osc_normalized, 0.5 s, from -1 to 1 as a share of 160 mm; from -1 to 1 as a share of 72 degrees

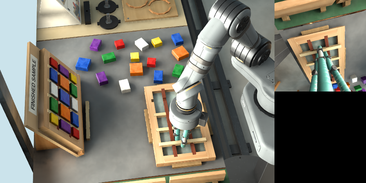R 372 30 37, 0 0 -100, 87 50 0, 20. Base. Camera 589 787 1351, -5 -60 -80, -99 12 -2

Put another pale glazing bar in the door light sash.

[-0.002, 0.005, -0.036, 0.002, 0.003, -0.005, 0.86, 0.000, 0.000, 0.000]
